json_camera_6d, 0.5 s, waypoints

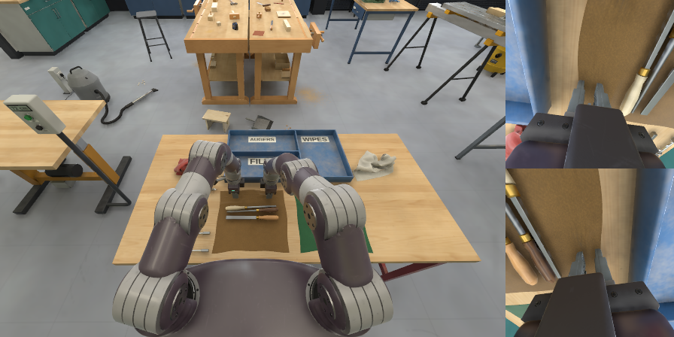R 80 125 985, 0 61 80, -2 -80 61, 21. L -84 124 986, 0 62 79, 1 79 -62, 21. Base. Head 0 52. Camera 1668, 0 -61 -79
{"right": {"position": [0.080, 0.125, 0.985], "rotation": [-1.000, 0.011, -0.011, -0.015, -0.795, 0.606], "gripper": 0.021}, "left": {"position": [-0.084, 0.124, 0.986], "rotation": [1.000, -0.008, 0.003, 0.008, 0.787, -0.616], "gripper": 0.021}, "base": [0.000, 0.000, 0.000], "head": [0.000, 0.909]}

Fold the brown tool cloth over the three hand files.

{"right": {"position": [0.080, 0.132, 0.982], "rotation": [-1.000, 0.011, -0.011, -0.015, -0.795, 0.607], "gripper": 0.013}, "left": {"position": [-0.084, 0.130, 0.984], "rotation": [1.000, -0.007, 0.003, 0.008, 0.785, -0.620], "gripper": 0.013}, "base": [0.000, 0.000, 0.000], "head": [0.000, 0.909]}
